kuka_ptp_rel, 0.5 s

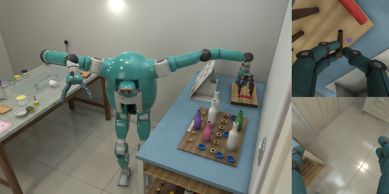R joints 115 88 -74 119 -95 60 -46, 532 -201 349, 72 27 -64, 35 -94 0, 126, tips 0 -75 146, 12 74 147, -12 74 147. L joints 109 139 -125 37 -72 88 -145, -101 825 137, -10 -1 -99, 47 -88 -4, 3, tips 0 12 145, 12 -9 147, -12 -9 146. Torso joints 466. Base. Camera 1626 292 1037, -85 -9 -51, -10 99 -1

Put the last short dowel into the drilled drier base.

L: PTP_REL {A1 2.86, A2 0.73, A3 -3.32, A4 0.85, A5 -0.32, A6 -2.12, A7 0.53}
L: GRIP(0.0)
